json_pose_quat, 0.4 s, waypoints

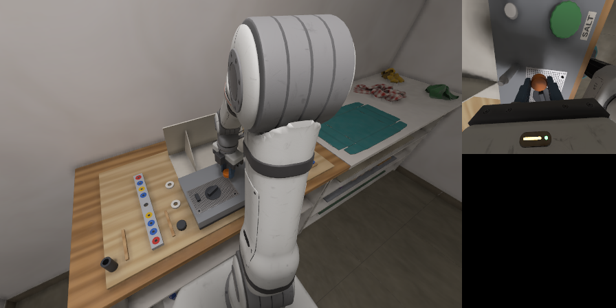R 409 -101 127, 1 1 -100, -97 -22 -2, 33. Base. Camera -5 111 660, 64 -35 -69, -48 -88 0
{"arm": {"position": [0.409, -0.101, 0.127], "rotation": [0.008, -0.782, 0.623, -0.002], "gripper": 0.033}, "base": [0.000, 0.000, 0.000]}

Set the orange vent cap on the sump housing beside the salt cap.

{"arm": {"position": [0.458, -0.187, 0.118], "rotation": [0.004, -0.783, 0.622, -0.005], "gripper": 0.022}}
